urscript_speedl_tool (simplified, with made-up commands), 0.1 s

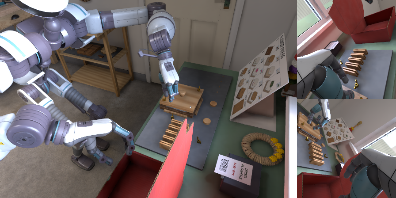R -133 532 345, 42 88 -22, 86 -31 42, 46, tips 22 25 153, 30 92 154, 6 91 154. L 49 626 704, 2 100 -7, -38 7 92, 10, tips 25 -38 152, 23 -81 154, 9 -55 84. Base. Camera 740, -5 67 74, 100 7 0

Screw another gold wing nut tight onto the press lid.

right: speedl(in_tool([0.000, 0.000, 0.000, 0.00, 0.00, 0.00]), a=5)
right: rq_move(156)
right: set_thumb([0.000, 0.000, 0.000])
right: set_index([0.000, 0.000, 0.000])
right: set_middle([0.000, 0.000, 0.000])
left: speedl(in_tool([0.002, -0.149, 0.002, -0.01, -0.09, -1.03]), a=5)
left: rq_move(222)
left: set_thumb([0.000, 0.000, 0.000])
left: set_index([0.003, -0.011, 0.010])
left: set_middle([0.000, -0.007, 0.012])
set_base([0.000, 0.000, 0.00])
